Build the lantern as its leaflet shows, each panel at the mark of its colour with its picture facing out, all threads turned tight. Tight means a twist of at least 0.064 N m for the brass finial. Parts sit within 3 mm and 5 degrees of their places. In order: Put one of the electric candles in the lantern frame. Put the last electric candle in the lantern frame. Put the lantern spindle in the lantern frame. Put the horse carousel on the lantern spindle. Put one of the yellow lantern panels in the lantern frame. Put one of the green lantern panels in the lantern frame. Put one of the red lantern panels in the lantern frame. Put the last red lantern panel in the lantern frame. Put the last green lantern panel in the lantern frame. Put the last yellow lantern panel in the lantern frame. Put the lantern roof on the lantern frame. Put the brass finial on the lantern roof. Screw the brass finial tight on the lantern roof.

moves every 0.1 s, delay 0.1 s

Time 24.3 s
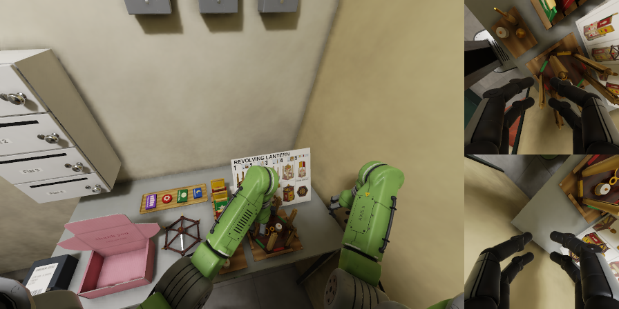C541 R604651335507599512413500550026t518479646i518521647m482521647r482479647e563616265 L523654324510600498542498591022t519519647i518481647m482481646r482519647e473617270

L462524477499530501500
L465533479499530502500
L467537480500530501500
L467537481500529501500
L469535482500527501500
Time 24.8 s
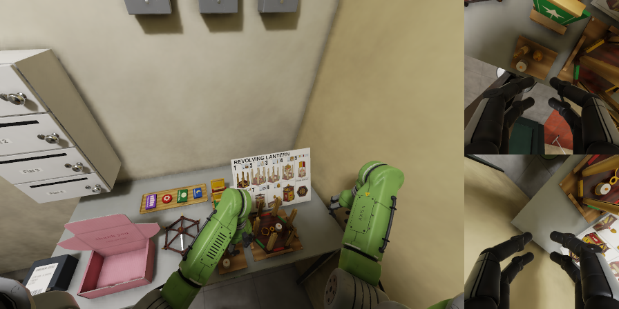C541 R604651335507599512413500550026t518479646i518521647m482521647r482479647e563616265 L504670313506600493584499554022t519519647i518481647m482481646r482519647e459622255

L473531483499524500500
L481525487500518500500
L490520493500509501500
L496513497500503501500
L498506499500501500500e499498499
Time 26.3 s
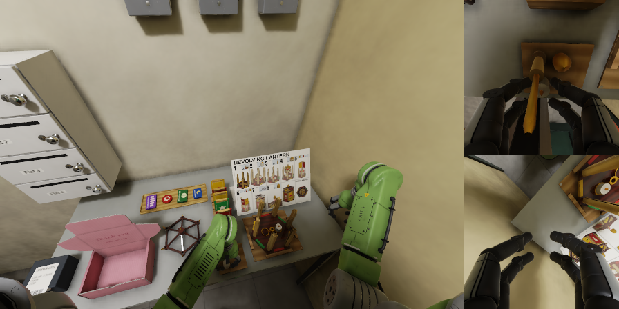C541 R604652335507599512413500550026t518479646i518521647m482521647r482479647e563616265 L494696306502600490597500523022t519519647i518481647m482481646r482519647e453630246

hold
L499500499
hold
Lt500496500i500503500m500502500r500497500
Lt500494500i500505500m500505500r500495500
Lt500494500i500505500r500495500
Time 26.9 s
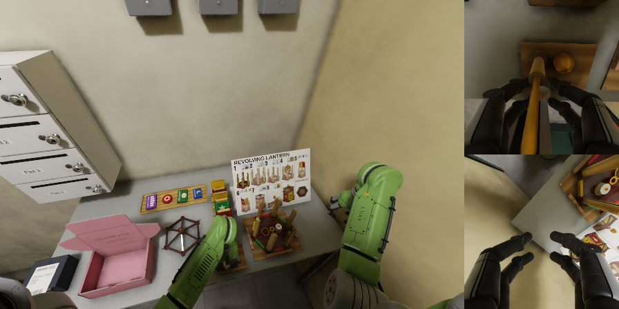C541 R604651335507599512413500550026t518479646i518521647m482521647r482479647e563616265 L494698306502600491597500523021t519518647i518481647m482481646r482519647e453631246

Lt500494500i500505500m500505500r500495500
Lt500495500i500505500m500505500r500495500
Li500505500m500505500r500495500
Lt500496498i500505498m500504498r500495498
Lt500500499i500502500m500502500r500498500
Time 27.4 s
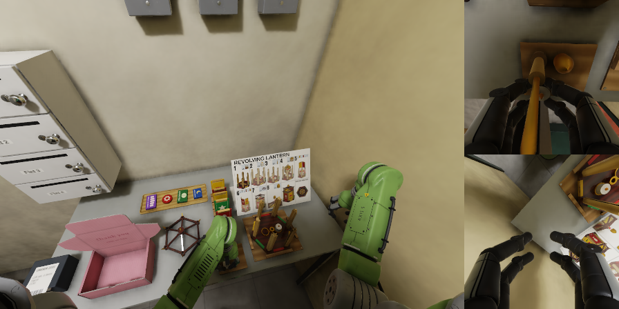C541 R604651335507599512413500550026t518479646i518521647m482521647r482479647e563616265 L494698306502600491597500523005t519510647i518489647m482488647r482511647e453631246

Li500501500m500502500
hold
L499500499t500498499i500504498m500503498r500496498
Lt500494498i500509496m500508496r500491496
L499498499
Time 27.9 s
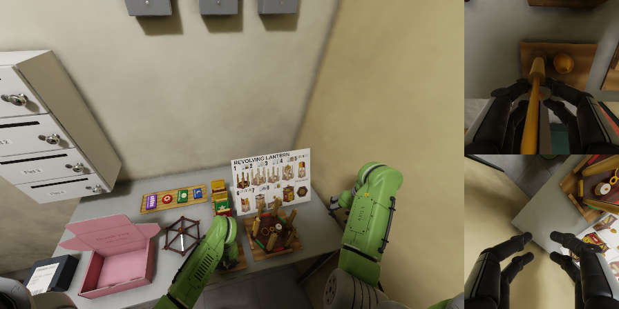C541 R604652335507599512413500550026t518479646i518521647m482521647r482479647e563616265 L493698306502600491597500523003t519510646i518491647m482490646r482510647e453631246

L500491499t500494498i500508496m500507497r500491496
L500481499500501500500i500507497r500493497
L502469500500508500500t499497499i500506498m500505499r500494498
L503459502500515500500i500505498m500504499r500495498
L505453503500521500500t499498499i500504498m500503499r500496498
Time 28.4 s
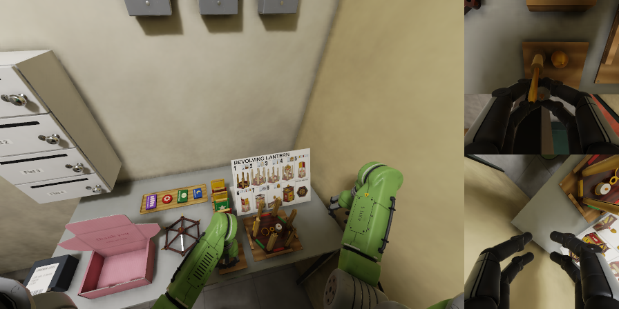C541 R604652335507599512413500550026t518479646i518521647m482521647r482479647e563616265 L494690307502600491598500518000t519507646i518493645m482492645r482507645e453628246

L507449504500526501500t500499499i500503499m500502499r500497499e509479512
L507448505500527501500i500502500m500501500r500498500
Re500501500 L509449506499528500500t499500500i500501500e512476516
Re500503501 L515455509499529500500t500499500i500502499e517481522
L523463516500530500500
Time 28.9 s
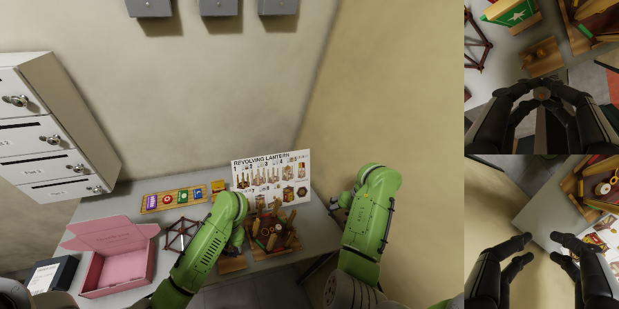C541 R604652335507599512413500550026t518479646i518521647m482521647r482479647e563617265 L498664309498600492596500472000t519508646i518493646m482492646r482508646e457617252

L531474522500530501500t500499500i500501499m500501499r500498499e528483531
L537485526500529501500t499500500r500499499e532488534
Re500501500 L541493529500528500500i500500501m500499500e533485533
L541497529500527499500
L541499529501526499500t500501500
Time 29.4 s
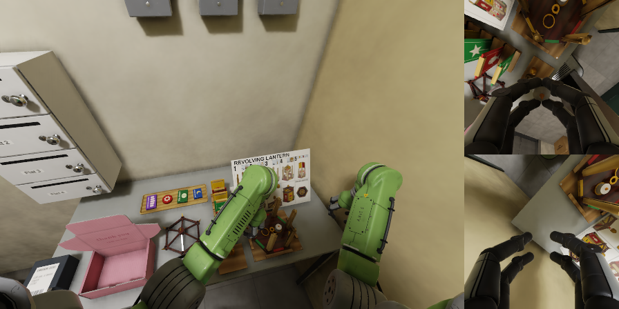C541 R604652335507599513413500550026t518479646i518521647m482521647r482479647e563618265 L515652322492599493566501425000t519508646i518492646m482491646r482508646e472607269

L540500528501525498500r500500501
L536506525501523498500
L530515521502519498500i500500499
Re501501501 L518529513502512498500e512502510
L506542505r500500499
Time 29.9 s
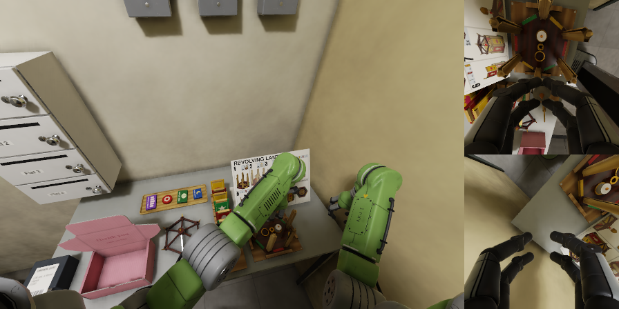C541 R604652335507599512413500550026t518479646i518521647m482521647r482479647e563618264 L536655337489599497527500404000t519509646i518492647m482491646r482508647e489600283

L500550500501501498500
L498553499t500499500i500501500m500501500r500499499
L498550499t500498500i500503499m500503499r500497499
L499544499t500497499i500504498m500504498r500495498
L499533499m500503499r500496498
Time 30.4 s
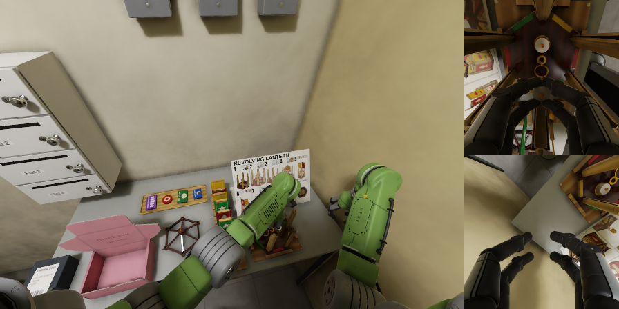C541 R604652335507599512413500550026t518479646i518521647m482521647r482479647e563618265 L538680339489599497523500403000t519508646i518492646m482491646r482508646e491609285

L499522499t499499500i500502499m500502500r500498499
L499511499t499500500m500501500r500499500
Li500501500m500501500
Lm500501500r500499500
Lm500499500r500499500
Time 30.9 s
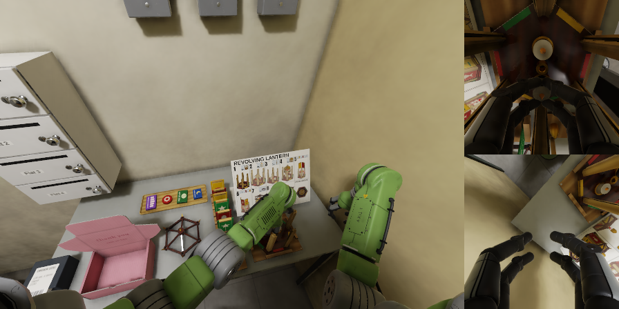C541 R604653335507599512413500550026t518479646i518521647m482521647r482479647e563618265 L538691339490599498523500403000t519508646i518492646m482492646r482508646e491614285

L499500499t500501500i500501500
L500503499i500500499
L500505499501500499500i500500499r500500499
L499506499
L499506499500500499500t500499500i500502500m500502500r500499499
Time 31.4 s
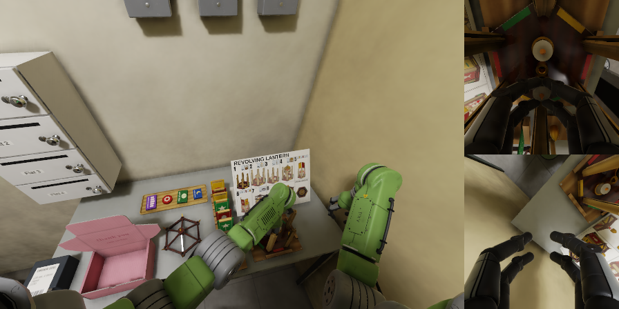C541 R604653335507599512413500550026t518479646i518521647m482521647r482479647e563618265 L538692339491600498523500403000t519508646i518492646m482491646r482508646e491614285

L499504499t500497499i500505499m500504499r500496499
L499504499t500496499i500506498m500506498r500494498
Li500505498m500504498r500495498
L499500499t499498499i500503499m500502499r500497499
Lt499499499i500502499r500498499
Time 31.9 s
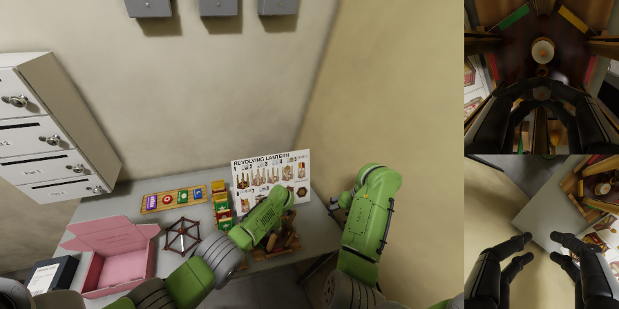C541 R604653335507599512413500550026t518479646i518521647m482521647r482479647e563618265 L538695339492600498523500403000t519507646i518493646m482492646r482508646e491615285

Li500501500m500501500r500499500
Lt499500500m500501500
L499500499t500502500i500498500m500498500r500502500
Lt500507500i500493500m500493500r500507500
Lt500510501i500489501m500490501r500510501
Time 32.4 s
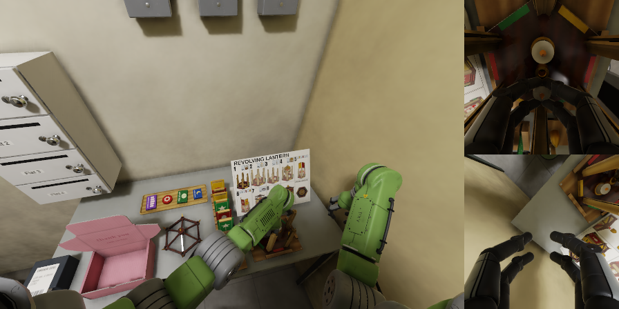C541 R604653335507599512413500550026t518479646i518521647m482521647r482479647e563618265 L538695339492600498523500403000t518509646i518493646m482491646r482508646e491615285

L499498499t500510501i500489501m500490501r500510501
L499490499m500494500
L499480498t500502500i500497500m500498500r500503500
L499468498
L499457499
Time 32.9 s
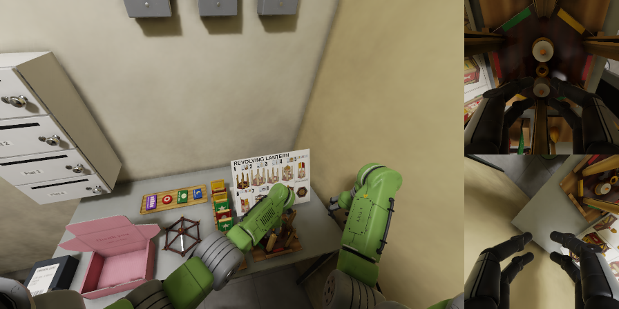C541 R604653335507599512413500550026t518479646i518521647m482521647r482479647e563618265 L538691339492600498523500403023t519520647i518481647m482481646r482519647e490614284

L499450499
L498448499
L499451499
L498457498
L491469495500497501500
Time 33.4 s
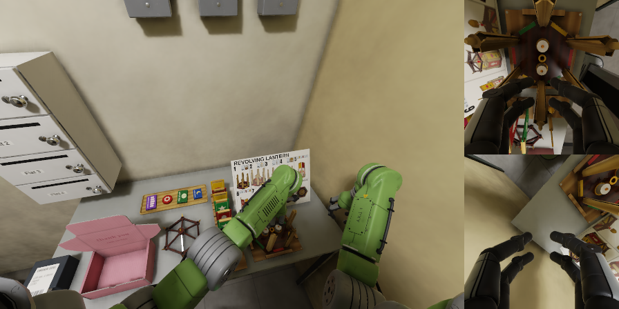C541 R604653335507599512413500550026t518479646i518521647m482521647r482479647e563618265 L538666339493600499523501403023t519520647i518481647m482481647r482519647e489605283

L481482490500492500500
L469492485500487499500
L459497480500484499500
L453501477500482499500
L451505476500480499500
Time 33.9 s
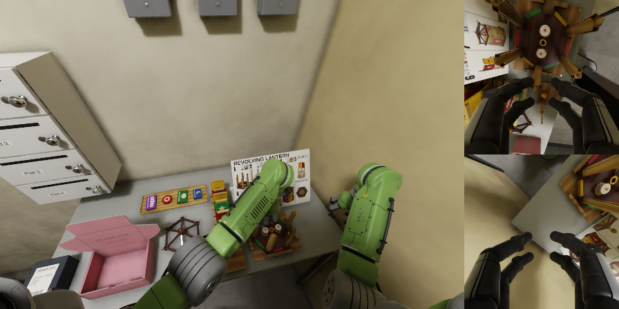C541 R604653335507599512413500550026t518479646i518521647m482521647r482479647e563618265 L526656333495600499540501408023t519520647i518481647m482481647r482519647e479605275

Re501499501 L452511477500479499500e467523472
L453517477500479499500
L454520477500479499500
L455519478500480500500
L460518480500482500500
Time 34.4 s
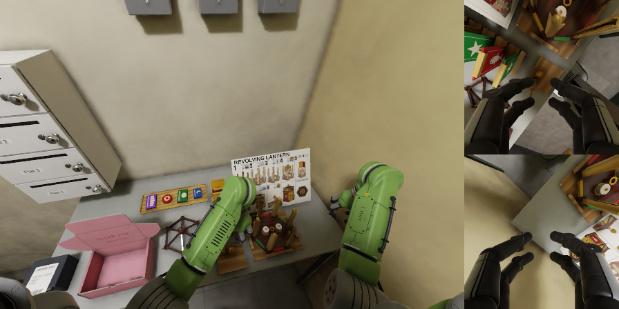C541 R604651335507599512413500550026t518479646i518521647m482521647r482479647e563617265 L501661321500600500571500430023t519520647i518481647m482481647r482519647e460615258

L468516484501485500500
L480516490500491500500
L490515495500496501500
L496509498
hold
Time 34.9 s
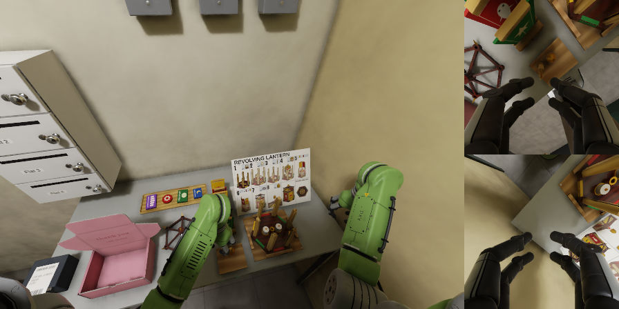C541 R604651335507599512413500550026t518479646i518521647m482521647r482479647e564617265 L487670314501600500585500447023t519520647i518481647m482481647r482519647e453621246

hold
hold
hold
hold
L500506499t500501500i500498500m500498500r500502500
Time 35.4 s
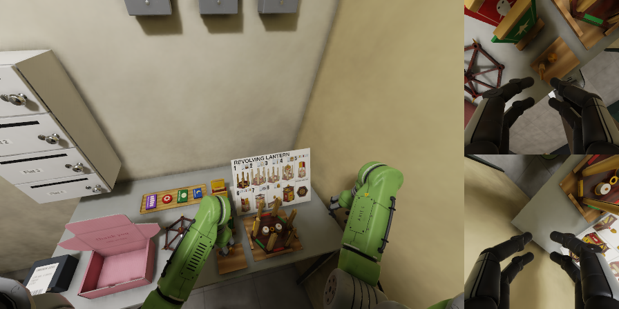C541 R604651335507599512413500550026t518479646i518521647m482521647r482479647e563617265 L487671314500600500585500448023t519520647i518481647m482481647r482519647e452622246

L500513499
L499516499r500501500
L499517499t500501500
L499516499
L500515499
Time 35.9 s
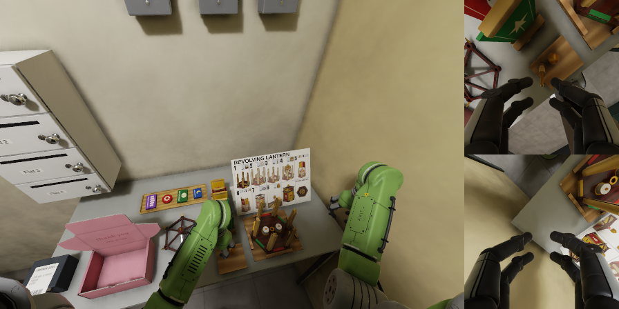C541 R604651335507599512413500550026t518479646i518521647m482521647r482479647e563617265 L487677314500600500585500447026t519521647i518479647m482479647r482521647e452624245

L499516499
L499515499
L499513499
L500511499
L500507499
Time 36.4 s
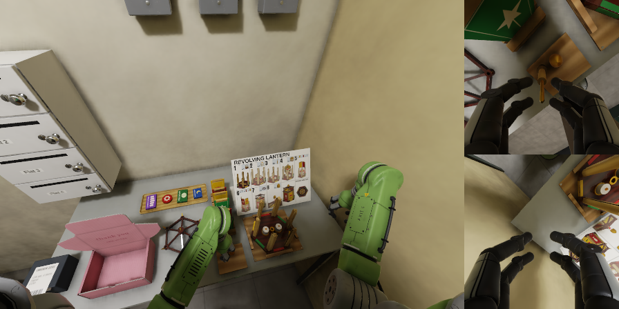C541 R604651335507599512413500550026t518479646i518521647m482521647r482479647e563617265 L487686314500600500585500448027t519521647i518479647m482479647r482521647e452628245

hold
hold
L499499499
Lt500497500i500503500m500503500r500497500
Lt500495500i500505500m500505500r500494500
Lt500495500i500505500
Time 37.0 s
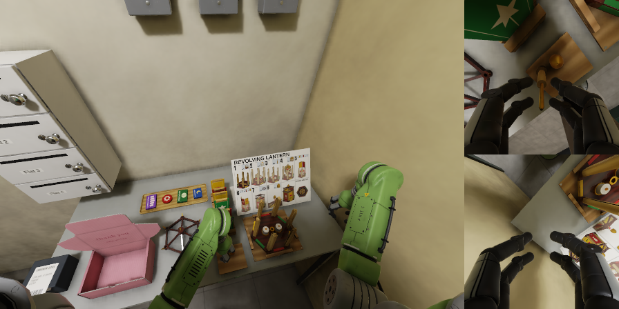C541 R604651335507599512413500550026t518479646i518521647m482521647r482479647e563617265 L487688314500600500585500448024t519520647i518480647m482480647r482520647e452629245

Lt500495500i500505500m500505500r500494500
Lt500495500i500505500m500505500r500495500
Lt500498499i500503499m500502499r500497499
Lt500495498i500508497m500508497r500492497
Lt500491496i500514494m500513495r500487494
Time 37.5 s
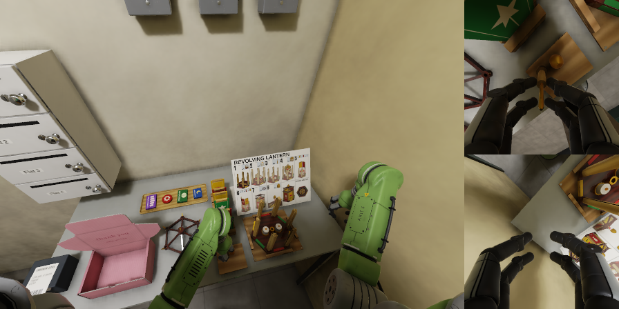C541 R604651335507599512413500550026t518479646i518521647m482521647r482479647e563617265 L487688314500600500585500448012t519514646i518486647m482487646r482512646e452629245

L499498499t500488495i500516493m500515494r500485493
L499491499
L501483499i500516494r500490496
L507474502500501500500
L514467505499503500500
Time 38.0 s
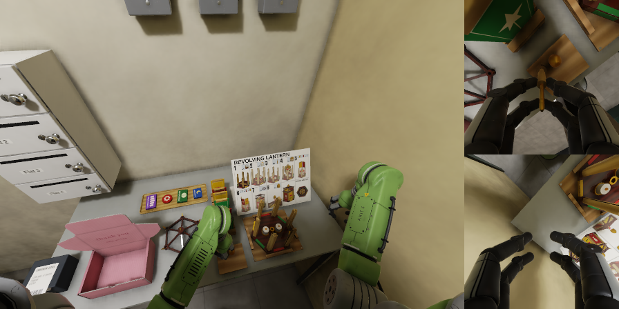C541 R604651335507599512413500550026t518479646i518521647m482521647r482479647e563617265 L488683314500600501585500447009t519512646i518487646m482494644r482505644e452627245

L521462509499504500500
L526460511500504500500t500490496i500515494m500508497r500492496
L528459511500505500500
L528459511500505500500t500491497i500514495m500507497e520480525
L528459511500505500500i500513495r500493497e521481525
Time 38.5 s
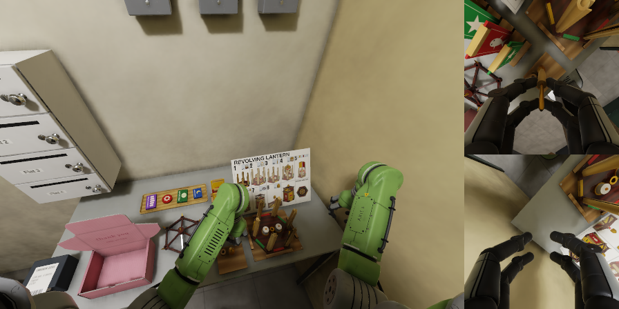C541 R604651335507599512413500550026t518479646i518521647m482521647r482479647e563617265 L501661320500600500580500441009t519512646i518487646m482493644r482505644e459618255

L529459511500505499500m500506497
L530463512500505499500t500492497i500511495m500505498r500495498
L532470514500505500500t500493497i500510496m500504498r500496498
L538482516500505500500i500509497m500503499r500497499
L543493518500504499500t500494498i500508497m500502499r500498499e531486525
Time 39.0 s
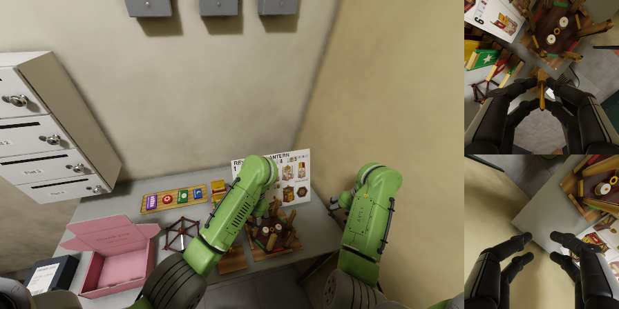C541 R604652335507599512413500550026t518479646i518521647m482521647r482479647e563618265 L519643327499600500574500433009t519513646i518487646m482493644r482506644e471606269

L544498518501504499500
L541500517501504499500t500495498m500502499
L533504513501504498500i500507497r500498499
L523509509501503498500m500501499r500499499
L511521504t500495498
